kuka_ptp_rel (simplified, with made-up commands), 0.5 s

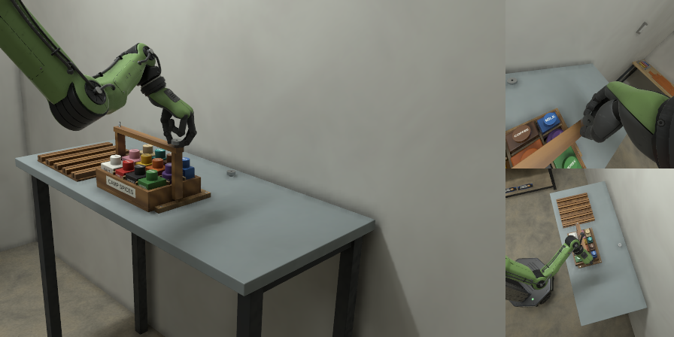R joints 11 33 96 -101 88, 461 -444 181, 8 8 -99, -2 -100 -8, 20, tips 16 28 124, 24 62 125, 7 63 124, -10 40 61. Torso joints 923. Base. Camera -808 -907 557, 93 19 -32, 21 -98 4

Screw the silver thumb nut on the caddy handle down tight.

PTP_REL {A1 -2.68, A2 0.99, A3 2.63, A4 4.44, A5 -6.99}
GRIP(26.0)
SET_thumb({thumb_x -0.5, thumb_y -20.5, thumb_z 5.7})
SET_index({index_x 0.9, index_y 8.7, index_z 1.4})
SET_middle({middle_x 0.3, middle_y 11.7, middle_z 2.6})
SET_ring({ring_x 0.0, ring_y 0.0, ring_z 1.4})
